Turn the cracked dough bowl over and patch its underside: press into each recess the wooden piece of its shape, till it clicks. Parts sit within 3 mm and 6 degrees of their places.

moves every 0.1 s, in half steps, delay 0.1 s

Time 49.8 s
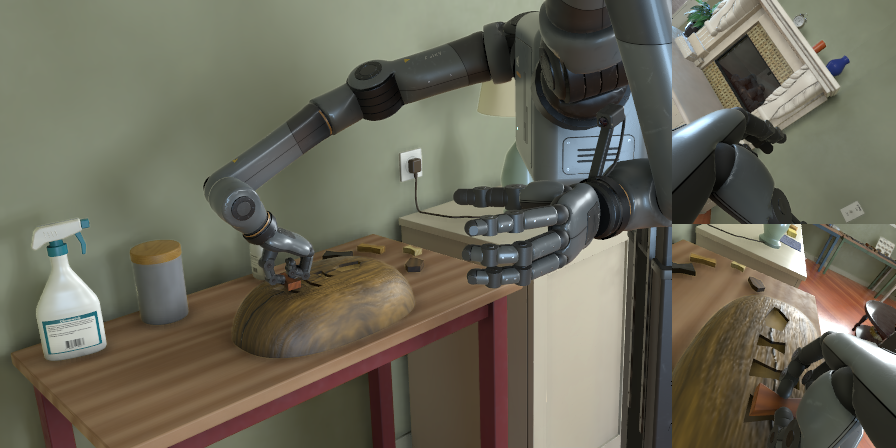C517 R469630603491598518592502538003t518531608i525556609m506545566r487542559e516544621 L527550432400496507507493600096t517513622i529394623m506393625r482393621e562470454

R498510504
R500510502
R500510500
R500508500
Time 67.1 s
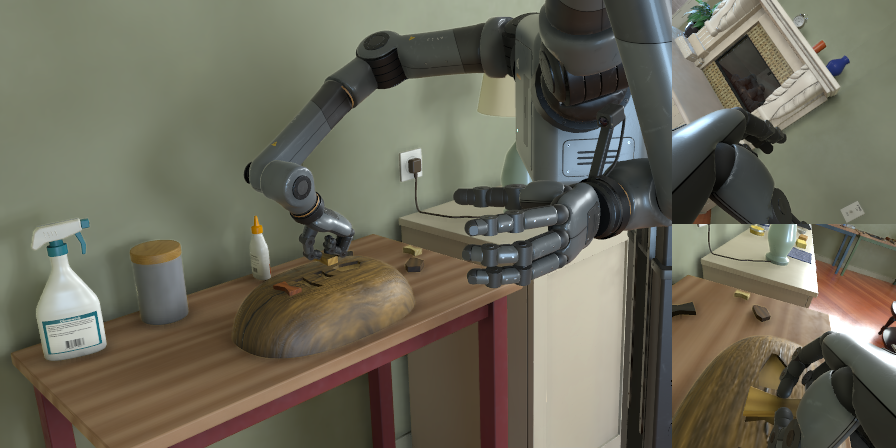C517 R485625614482594529591505542003t517531608i525557609m506545566r487542558e520536638 L527550432400496507507493600096t517513622i529394623m506393625r482393621e562470455

R488514461500502502500t501505498
R495506482t501504498m500500499r500500499
Rr500500499
R500500502498500500500
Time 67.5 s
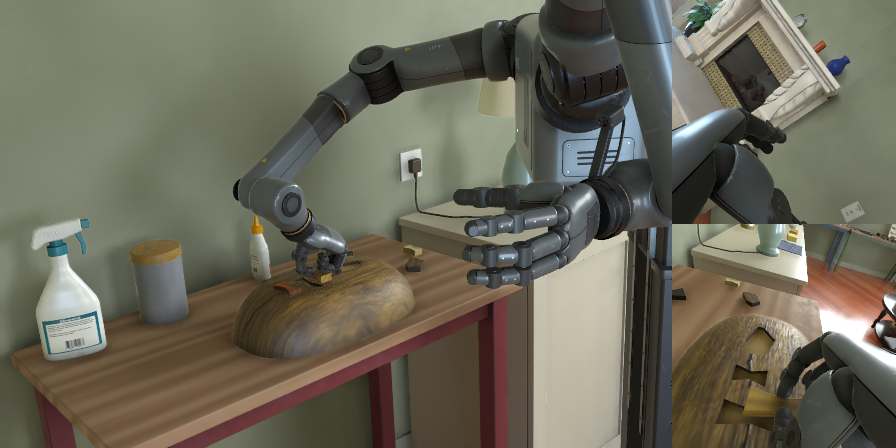C517 R483627607482594530591505540003t517531608i525556609m506545566r487542558e518538634 L527550432400496507507493600096t517513622i529394623m506393625r482393621e562470455

Rm500500501r500500501
R500500500
R500500500
R498502502
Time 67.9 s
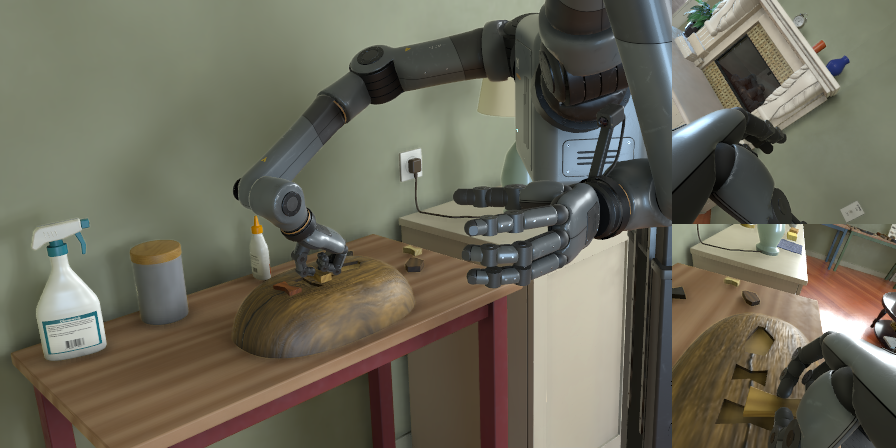C517 R483627607482594529591505540003t517531608i525556609m506545566r487542559e518538634 L527550432400496507507493600096t517513622i529394623m506393625r482393621e562470455

R494502506
R494502508
R494502508500498500500
R494502508
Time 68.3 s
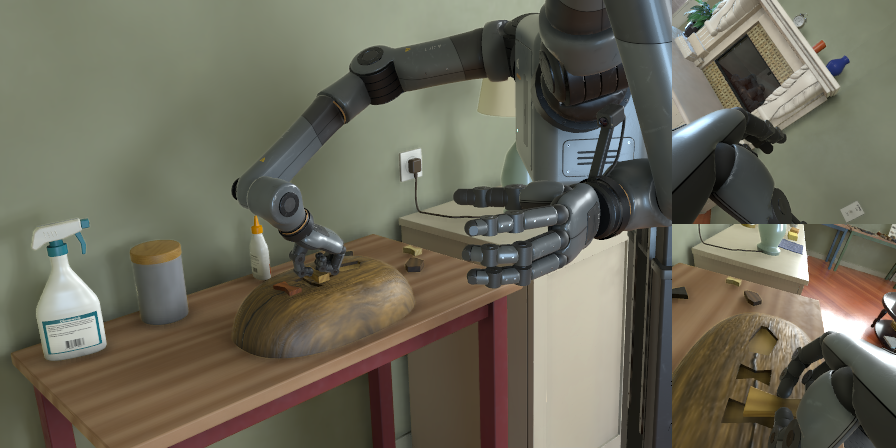C517 R482628608482594529591505540003t517531608i525556609m506545567r487542559e518539634 L527550432400496507507493600096t517513622i529394623m506393625r482393621e562470455

R492502508
R492502508
R492502508500498500500
R494502506
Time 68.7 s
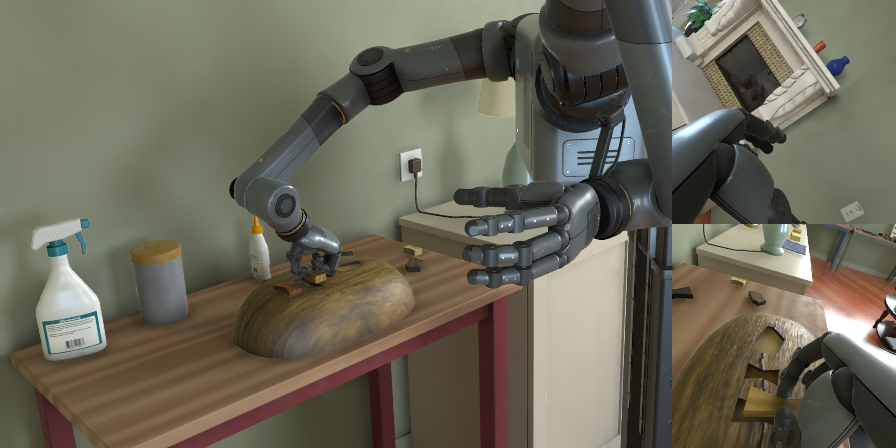C517 R480628610482594528591505541003t517531608i525556609m506545567r487542559e518539634 L527550432400496507507493600096t517513622i529394623m506393625r482393621e562470455

R494502506
R494504506
R496508504
R498510502
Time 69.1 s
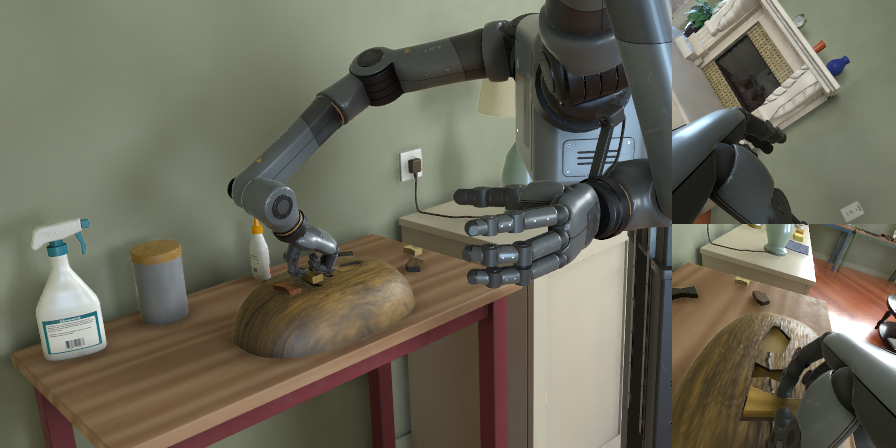C517 R479629611481594528591505542003t517531608i525556609m506545567r487542559e518539633 L527550432400496507507493600096t517513622i529394623m506393625r482393621e562470455

R500510502500498500500
R500508500
R500506500
R500506500
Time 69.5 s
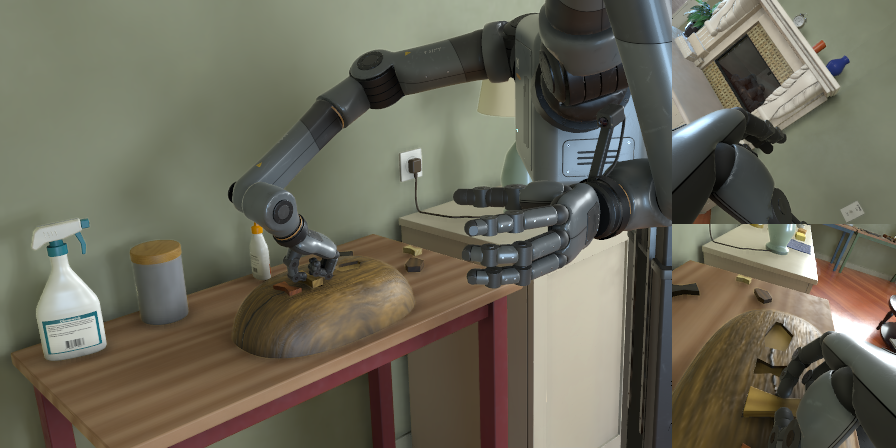C517 R479631611481594528590505542003t517531608i525556609m506545567r487542559e518541632 L527550432400496507507493600096t517513622i529394623m506393625r482393621e562470455

R502506502
R502506502
R502506500
R502506500
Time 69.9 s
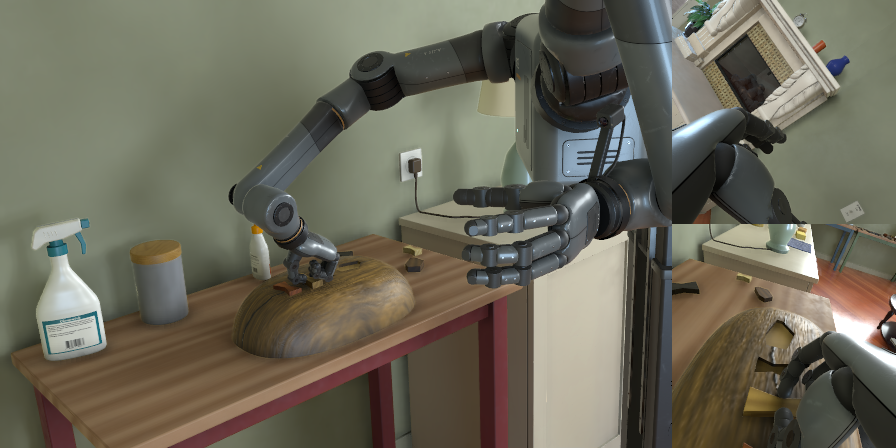C517 R479633611481594528590505542003t517531608i525556609m506545567r487542559e518541632 L527550432400496507507493600096t517513622i529394623m506393625r482393621e562470455

R502504500t501504499
R502506500t501505498
R500508500t501506498i500495497m500500499r500500499
R500500500t501507498i500494497m500500498r500501498
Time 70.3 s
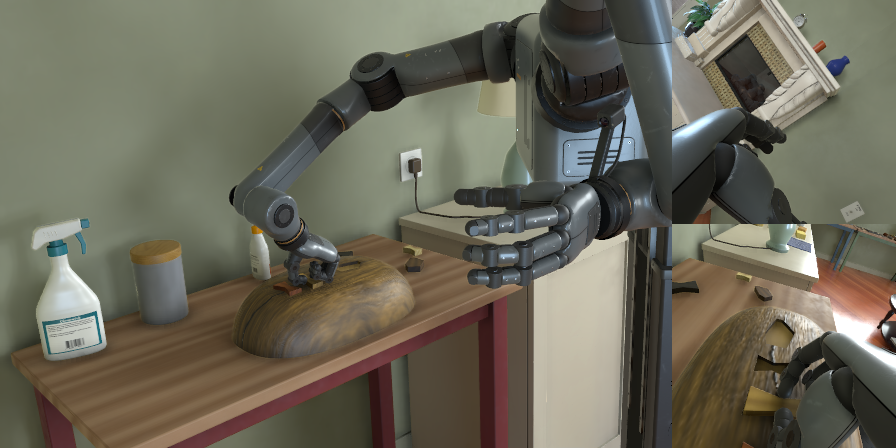C517 R479633611481594528590505542003t517531608i525556609m506545566r487542559e518542632 L528550432400496507507493600096t517513622i529394623m506393625r482393621e562470455

hold
Rm500500498
Rr500500499
hold
hold
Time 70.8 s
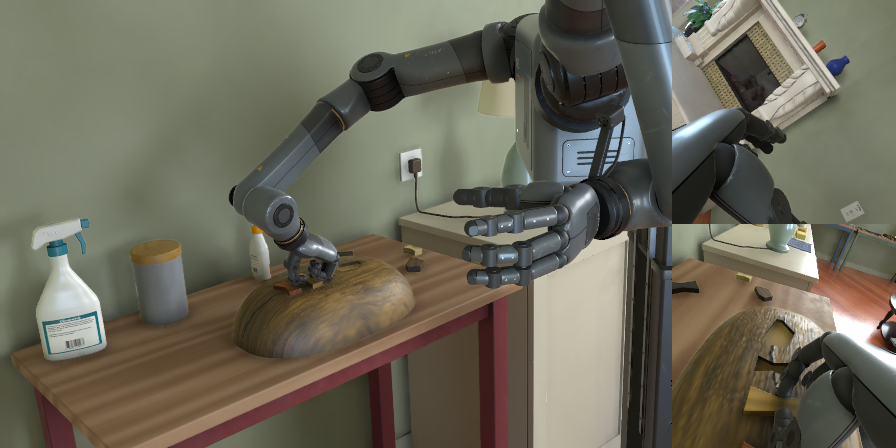C517 R479633611481594528590505542003t517531608i525556609m506545564r486543557e518541632 L527550432400496507507493600096t517513622i529394623m506393625r482393621e562470455

Rt501508497i499492495
R502502500t502512495i499489493
R502504500t502516493i499486491
R502508500t503518492i499484489
R502512500t503520491i499483488
R502516500t504520490i499482487
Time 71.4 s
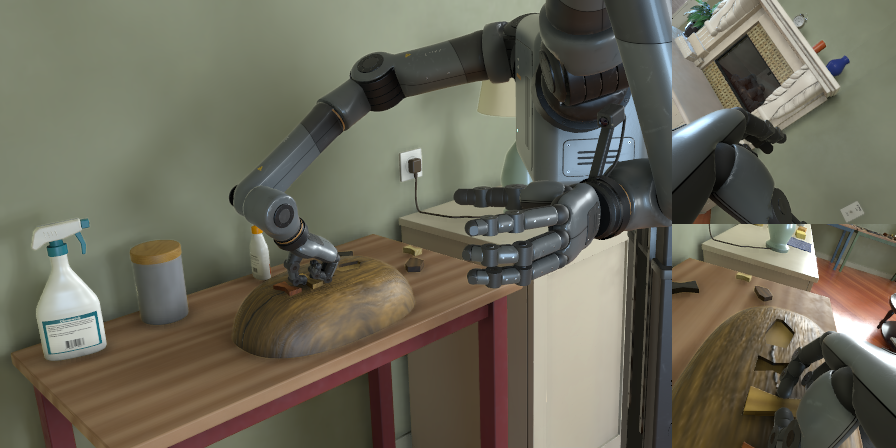C517 R479633611481594528591506542003t517531608i525556609m506545564r486543557e518542632 L528550432400496507507493600096t517513622i529394623m506393625r482393621e562470455

R502520500
R502524500t503520490
R502526500i499482488
R500500500
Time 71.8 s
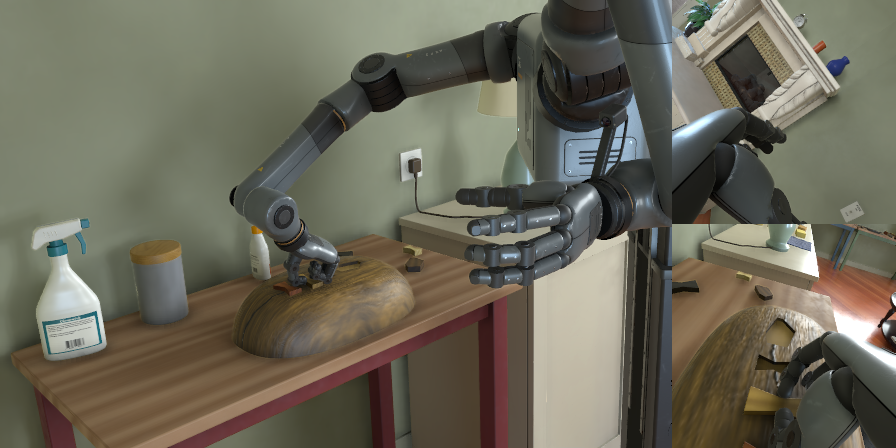C517 R479633611480594529591506542004t517530607i525556608m506545564r486543557e518542632 L528550432400496507507493600096t517513622i529394623m506393625r482393621e562470455

R500500500
hold
hold
hold
